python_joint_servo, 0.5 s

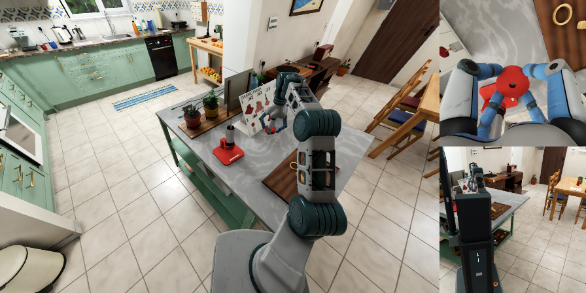R joints 36 -42 39 56 1 84 -153, 674 -53 220, 0 0 -100, -92 39 0, 53, tips 0 -36 157, 36 0 157, 0 36 157, -36 0 157. Torso joints 582. Base. Camera 19 171 753, 67 7 -74, 10 -100 0
arm.servo_j([0.632, -0.729, 0.685, 0.983, 0.016, 1.474, -2.662])
arm.gripper.move(0.053)
arm.move_thumb(0.000, -0.036, 0.157)
arm.move_index(0.036, 0.000, 0.157)
arm.move_middle(0.000, 0.036, 0.157)
arm.move_ring(-0.036, 0.000, 0.157)
torso.move(0.582)
base.move(0.000, 0.000, 0.000)

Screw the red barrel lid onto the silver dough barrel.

arm.servo_j([0.290, -0.503, 0.575, 0.905, 0.034, 1.661, -2.730])
arm.gripper.move(0.038)
arm.move_thumb(0.000, -0.029, 0.155)
arm.move_index(0.024, 0.000, 0.154)
arm.move_middle(0.000, 0.024, 0.154)
arm.move_ring(-0.024, 0.000, 0.154)
